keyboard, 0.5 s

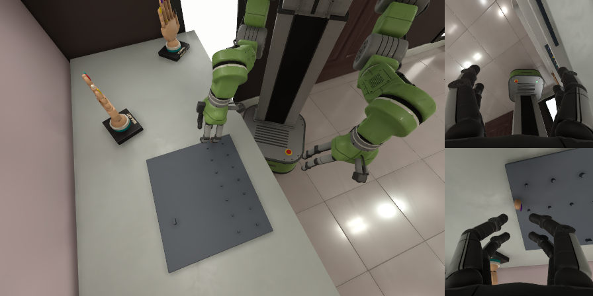R -59 564 373, -29 96 -6, 20 -1 -98, 34, tips 19 -25 147, 18 25 147, -18 25 146, -18 -25 146. L 306 537 232, 0 100 0, -97 0 24, 126, tips 18 74 147, 18 -74 147, -18 -74 147, -18 74 147. Base. Camera 638, -1 87 48, 100 1 0

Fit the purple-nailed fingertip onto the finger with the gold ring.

R> a1 f39 w1 x1
